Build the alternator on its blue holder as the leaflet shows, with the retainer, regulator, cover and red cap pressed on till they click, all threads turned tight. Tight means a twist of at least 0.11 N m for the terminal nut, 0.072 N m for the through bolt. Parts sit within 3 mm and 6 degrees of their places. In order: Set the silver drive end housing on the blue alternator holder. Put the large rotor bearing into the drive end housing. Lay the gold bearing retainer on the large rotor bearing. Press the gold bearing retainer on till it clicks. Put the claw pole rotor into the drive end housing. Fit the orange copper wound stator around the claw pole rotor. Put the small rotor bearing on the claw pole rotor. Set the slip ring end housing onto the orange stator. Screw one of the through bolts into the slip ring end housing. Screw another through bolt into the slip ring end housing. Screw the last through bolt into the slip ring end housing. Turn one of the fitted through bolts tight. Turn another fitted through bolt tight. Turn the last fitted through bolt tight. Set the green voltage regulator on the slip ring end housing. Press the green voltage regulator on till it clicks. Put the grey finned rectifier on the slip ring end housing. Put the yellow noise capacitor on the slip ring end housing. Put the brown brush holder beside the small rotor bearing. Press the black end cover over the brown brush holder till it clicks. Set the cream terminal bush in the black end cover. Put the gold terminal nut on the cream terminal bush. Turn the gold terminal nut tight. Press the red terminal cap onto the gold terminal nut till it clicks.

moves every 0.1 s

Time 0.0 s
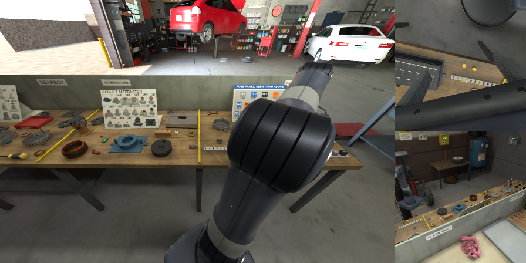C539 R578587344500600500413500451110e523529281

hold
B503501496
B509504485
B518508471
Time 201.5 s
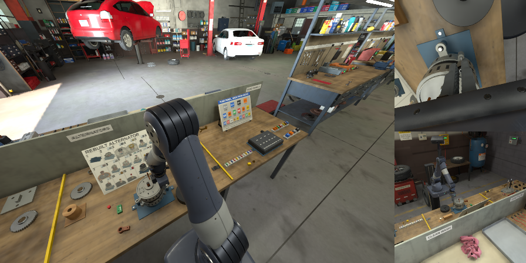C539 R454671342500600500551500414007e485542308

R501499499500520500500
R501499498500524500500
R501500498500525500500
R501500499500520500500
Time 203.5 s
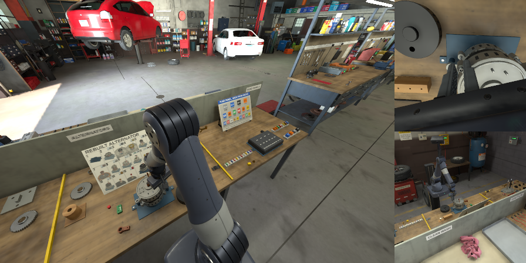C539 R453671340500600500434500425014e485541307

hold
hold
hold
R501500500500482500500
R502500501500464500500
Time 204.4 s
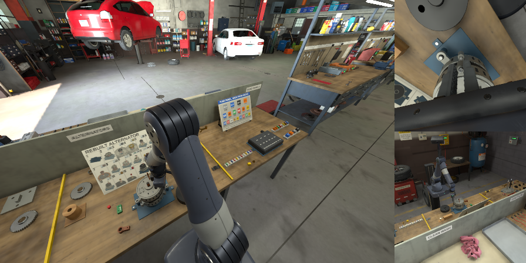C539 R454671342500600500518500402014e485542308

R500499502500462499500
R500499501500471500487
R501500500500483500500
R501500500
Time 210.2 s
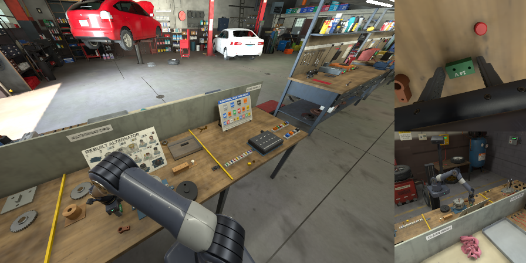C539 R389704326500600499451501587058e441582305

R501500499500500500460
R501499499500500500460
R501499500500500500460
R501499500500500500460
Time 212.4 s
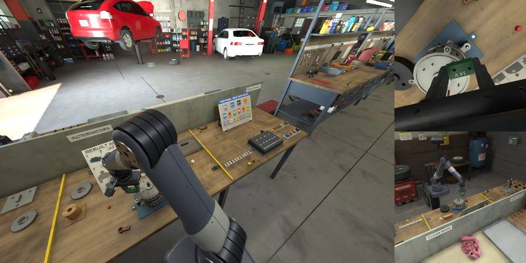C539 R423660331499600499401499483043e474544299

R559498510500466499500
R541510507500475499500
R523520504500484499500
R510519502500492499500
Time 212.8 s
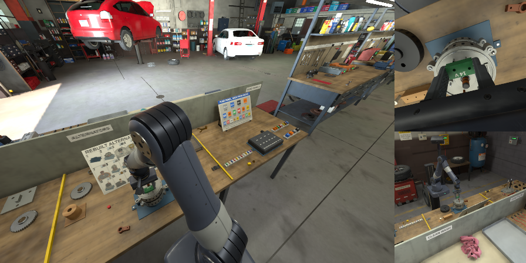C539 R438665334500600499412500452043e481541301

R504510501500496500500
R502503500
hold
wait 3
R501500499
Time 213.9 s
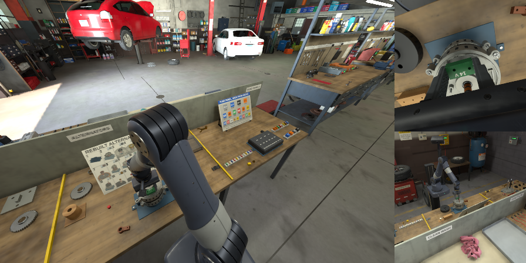C539 R439668334500600499413500450043e479542303

R501505500
R501498500
hold
hold
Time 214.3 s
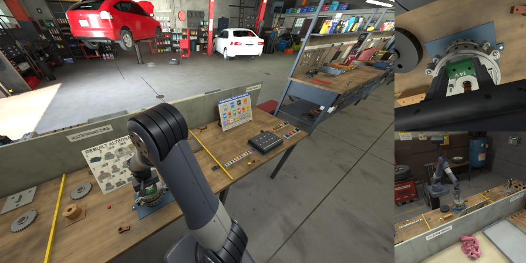C539 R439668334500600499413500450043e479542303

hold
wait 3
R501501500
hold
R501502500
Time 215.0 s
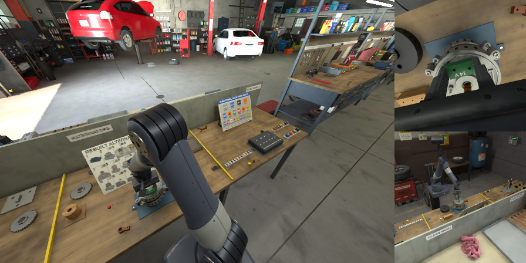C539 R439669334500600499413500450043e479542303

hold
R501502500
R501502499
R501502499
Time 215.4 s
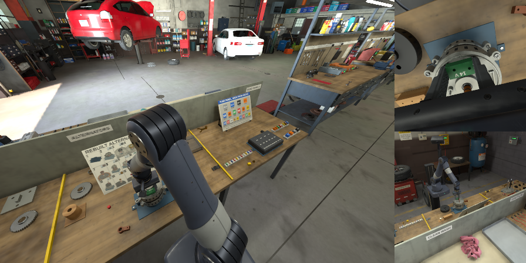C539 R439670334500600499413500450043e478543303

R501501500
R502501500
R501502500
R501502500
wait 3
R501501499
R500501500
R501501501
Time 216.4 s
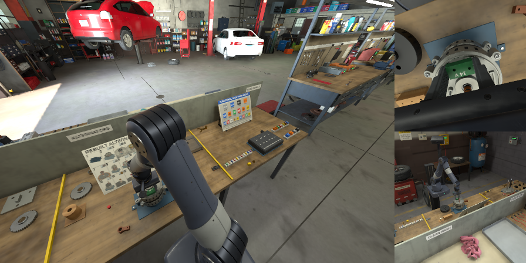C539 R439670334500600499413500450043e478543304

R502502501
R502502500
R502501500
R502501499
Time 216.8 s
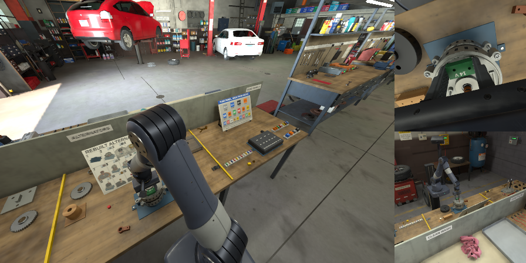C539 R439670334500600499413500450043e478543304

hold
R502502498
R501502498
hold
R500501499
hold
R499502499500500500500
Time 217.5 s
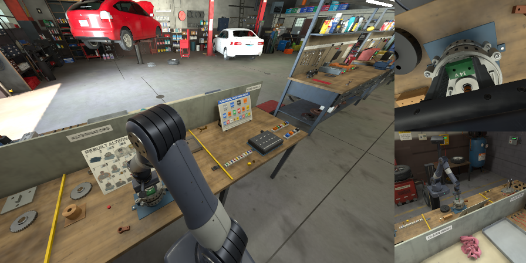C539 R439670334501600499413500450043e478543304

R499502500
R499501501
hold
R500502502
hold
R501501502
R502501502
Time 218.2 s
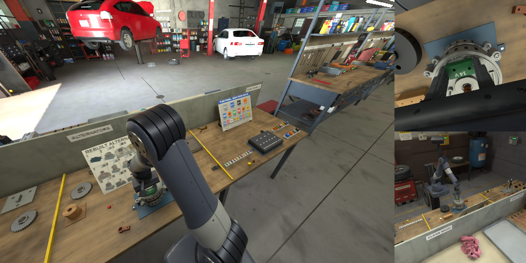C539 R439670334500600499413500450043e478543304

R503501502
hold
R504502501
R505502501
R505501500
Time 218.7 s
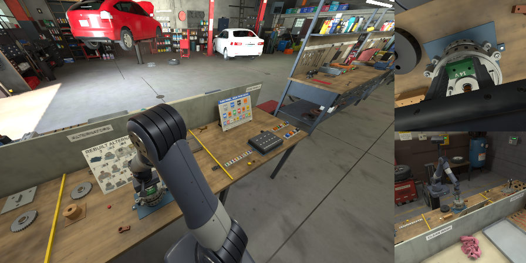C539 R439670334500600499413499450043e479543304

R504501499
R503502498
R502502498
R501502498
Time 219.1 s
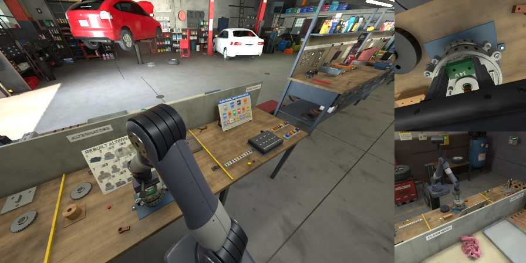C539 R439670334500600500413500450043e478543303

R500502498
R500502499
hold
R500501500500499500500
hold
R500502498
R499502498
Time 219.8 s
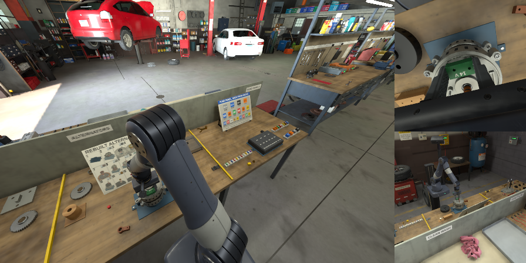C539 R439670334501600500413500450043e478543304

R498501498
R498501497
R497502497
R500500500500500500500
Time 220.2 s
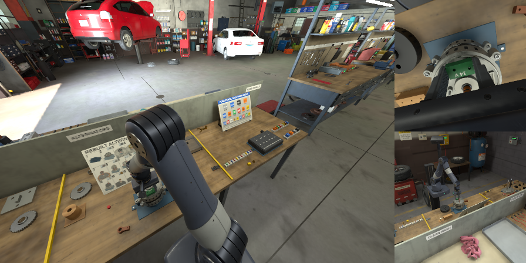C539 R438670333501600500414501450043e477543303

hold
hold
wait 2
R500503499
R500506499
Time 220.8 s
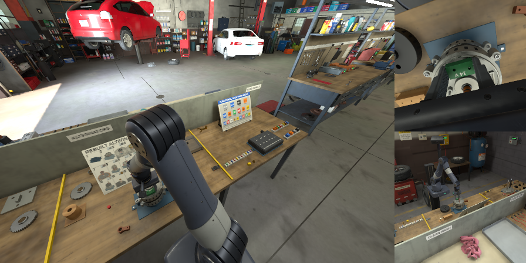C539 R438671334501600500414500450043e477543304

R500509499
R500512499
hold
hold
R500506499
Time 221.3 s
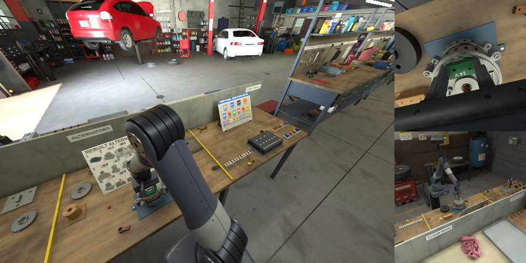C539 R438671334501600500414500450043e477544304

R500501499
R500500499
hold
hold
hold
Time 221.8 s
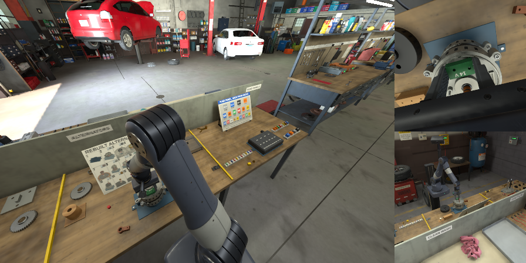C539 R439670334501600500414501450043e478543303

R500500500500500500510
R500500500500500500508
hold
hold
R501499499
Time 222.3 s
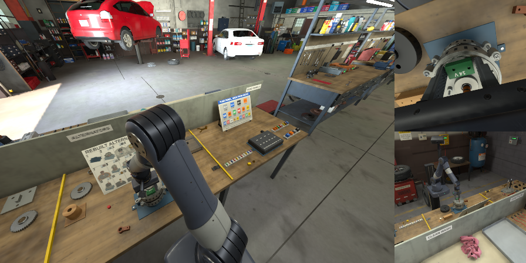C539 R439670334501600499414501450051e478543304

R500493500
R500488501500500501500
R501491500
hold
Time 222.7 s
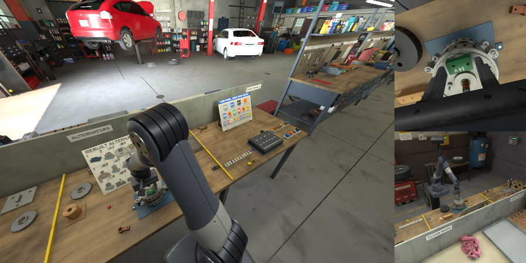C539 R438667334500600499414500450051e480542302

R501500500
R501500500500500500460
R501500500500500500460
R501499500500500500460
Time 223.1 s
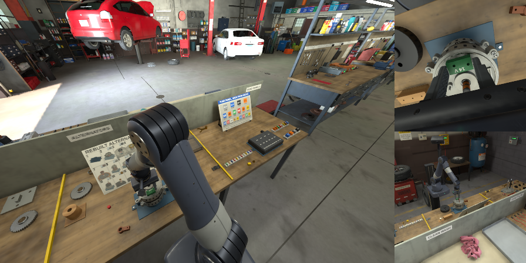C539 R438667334500600499414500450039e480542302

R501499500500500500461
hold
hold
hold
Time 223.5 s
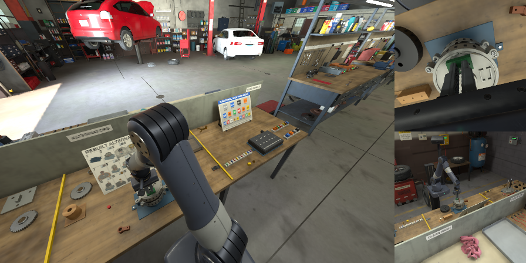C539 R438667334500600499414500450003e480542302

hold
R501500500
R501502500
R501504500
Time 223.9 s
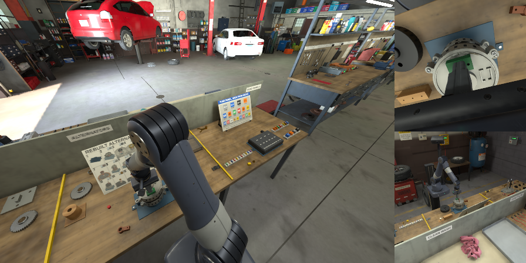C539 R438667334500600499414500450000e479542302

R501505500
R501508500
R501512500
R501514500
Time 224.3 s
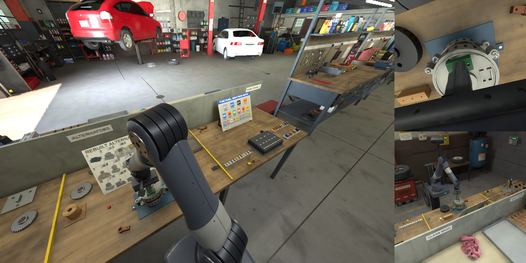C539 R438668334500600500414500450000e478542303

R500515500
R500514500
R500508500
R500502500
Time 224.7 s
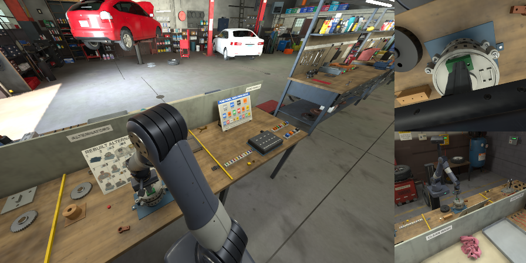C539 R438668334501600500414500450000e479542303

R501501500
hold
hold
R508490505500499500500
R518481511500496500539
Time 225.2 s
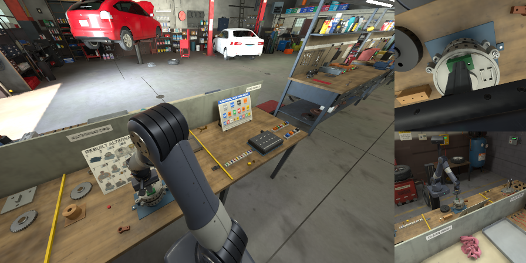C539 R440666335501600499414500449000e481541302

R531485520500492500500
R541494526500489500500
R545500529500486500500
R546502529500483500500
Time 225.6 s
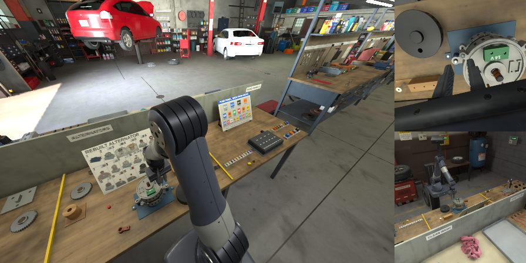C539 R455663345500600499423499436030e490538304

R544506528500482500500
R542511526500482499500
R539514525501482499500
R537515524501481500500
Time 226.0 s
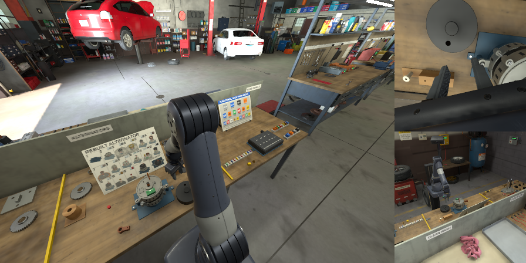C539 R473667356500600499443499418039e497540312

R536515523500481500500
R536514523500481499500
R535514522501482499500
R535514522501482500500
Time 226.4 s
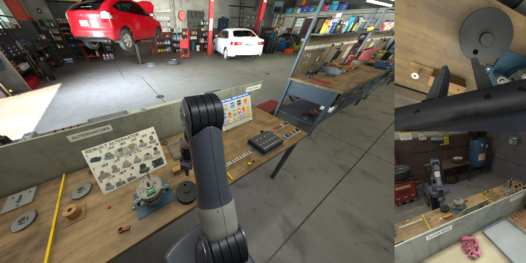C539 R489673366500600499468499405039e502544322

R536514522500482500500
R536514523500481500500
R537515523500481500500
R537515523501482499500
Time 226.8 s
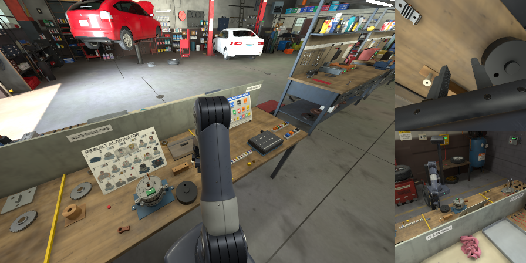C539 R504680376499600499496499400039e510550331

R539516525501482499500
R541517526500482500500
R542517526500483500500
R540518525501485500500
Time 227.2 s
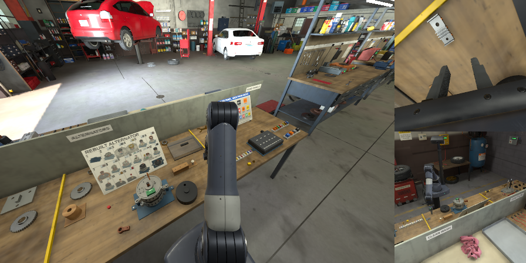C539 R522687387500600499523499403039e520559340

R530520519501489500500
R519521512500493499500
R510515506500496499500
R504507502501498500500
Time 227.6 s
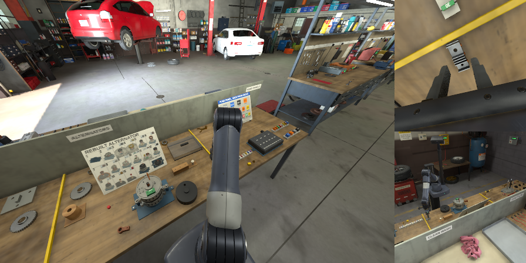C539 R532695393500600498535499406039e526567346

R501502500501499500500
hold
hold
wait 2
R499499499
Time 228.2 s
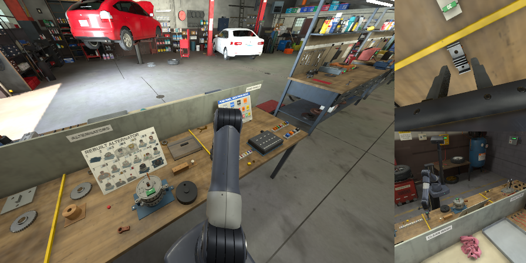C539 R532696394500600499536499407039e526567347

hold
hold
hold
R499507499500494500500
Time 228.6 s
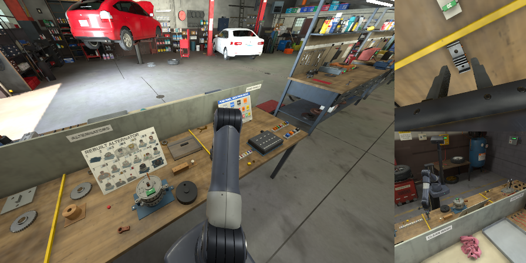C539 R532696394500600499537499407039e526567347

R499514499500490500500
R499515499500492500500
R499512499
R500508499
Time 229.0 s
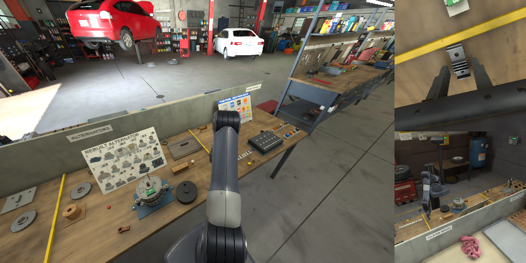C539 R531702393500600499545499411039e526571349

R500504499
hold
R500499500
R500499500500500500461
hold
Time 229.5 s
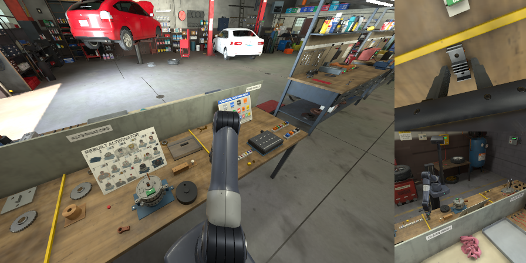C539 R531703394500600499545499411036e526572350

hold
hold
hold
hold
R500484499
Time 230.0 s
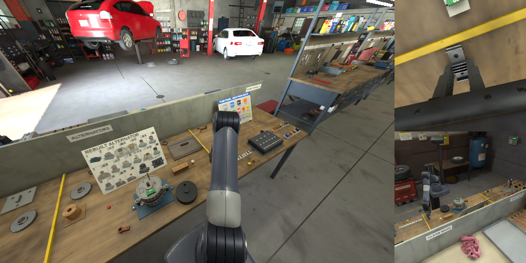C539 R531703393500600499545499411025e526572350

R497468498
R486461493
R474462488
R464468484
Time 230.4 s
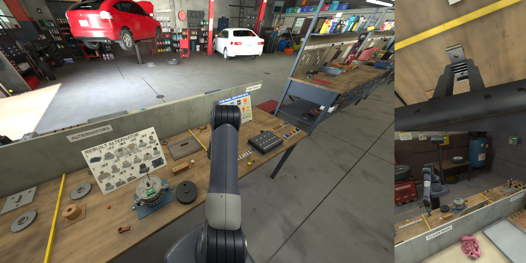C539 R525688391500600499545499411025e522561342

R457476481500499500500
R454479480
R455479480
R455479480
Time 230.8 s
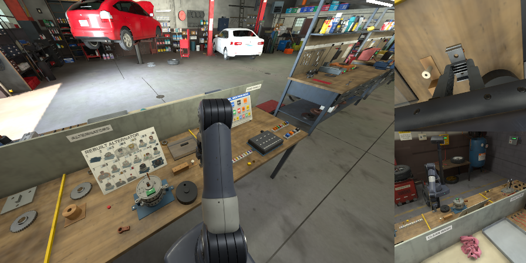C539 R506678383501600500546499411025e511552333

R455479480500499501500
R455479480
R455480480
R454479480500499500500
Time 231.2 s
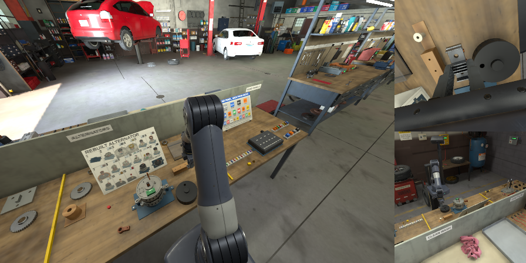C539 R486669375500600500547500412025e501545323

R456480480
R456480480
R455479480499499501500
R456479481
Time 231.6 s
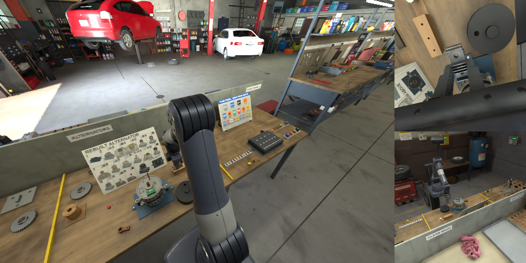C539 R466661366501600500548499412025e494542314

R456479481
R456480480
R454481480500499501500
R453485480
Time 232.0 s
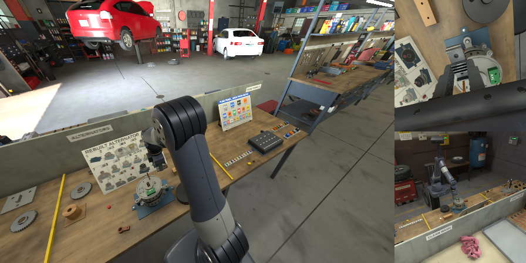C539 R446652358500600500549499413025e488540307

R455490480
R463498483
R473504488
R484505493
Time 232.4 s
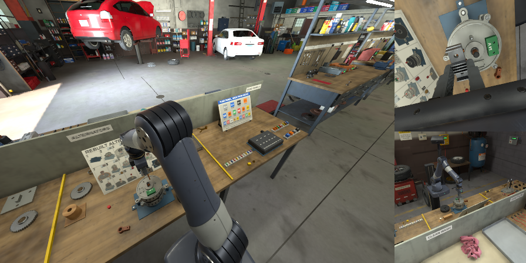C539 R430651351500600499549499413025e481543306

R492502497
R498500498
hold
hold
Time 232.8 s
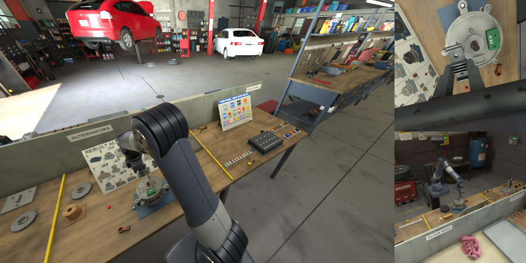C539 R427651350500600499549499413025e479543306

hold
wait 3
R502499501
R503499501
hold
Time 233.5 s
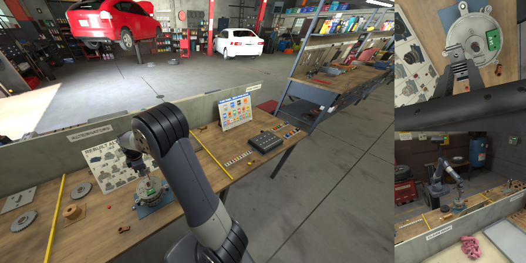C539 R428651350500600499549499413025e480543306

hold
hold
R501501499
R500503500501499500500
R500504500
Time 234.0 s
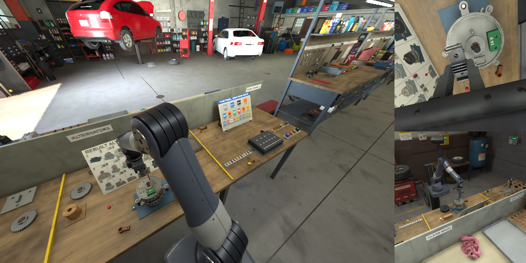C539 R427652350500600500550500413025e479543306

R501504500
R501505500
R501505500
R501506500
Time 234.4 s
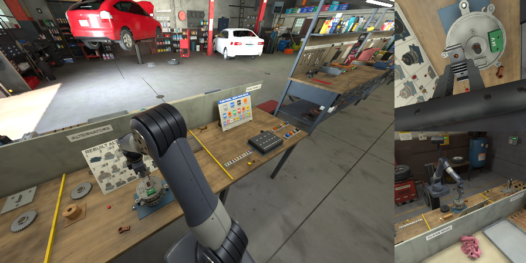C539 R427655350500600500550500413025e478544307

R502505499
R502505499
R501504500
R501505500
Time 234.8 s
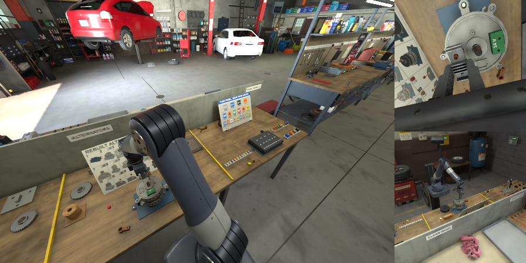C539 R427657350500600500550500413025e477545307

R501505500
R501505500
R501504500
R501505500
